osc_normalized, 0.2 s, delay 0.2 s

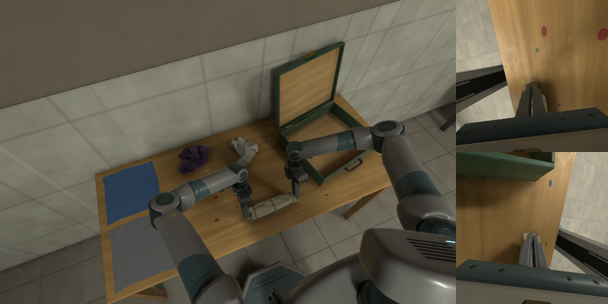R 471 -209 45, -39 0 -92, -92 1 39, 4. L 470 60 45, -39 0 -92, 92 0 -39, 4. Base. Camera 139 231 1168, 52 -16 -84, -36 -93 -4

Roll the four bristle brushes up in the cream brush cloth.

[-0.084, 0.001, -0.040, -0.005, -0.079, 0.000, 0.92, -0.087, 0.001, -0.041, -0.002, -0.079, 0.000, 0.92, 0.000, 0.000, 0.000]
